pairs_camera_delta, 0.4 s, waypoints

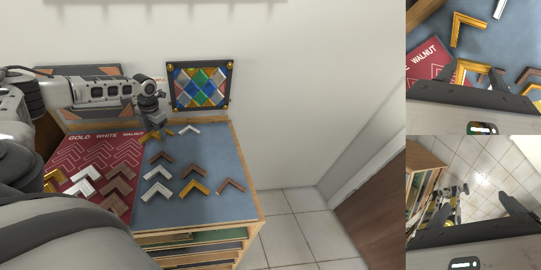R 440 208 47, 0 73 68, 82 39 -42, 110. L -184 -2 682, 0 73 68, 81 40 -43, 71. Base. Head 35 43. Camera 544, 0 -73 -68

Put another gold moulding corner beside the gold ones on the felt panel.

R: position x=+0 y=+0 z=+0 | L: position x=-142 y=+27 z=-41 rotation rx=-0.3 ry=+1.1 rz=+1.0 grip=-10 | base forward=+0 left=+0 turn_left=+0.0
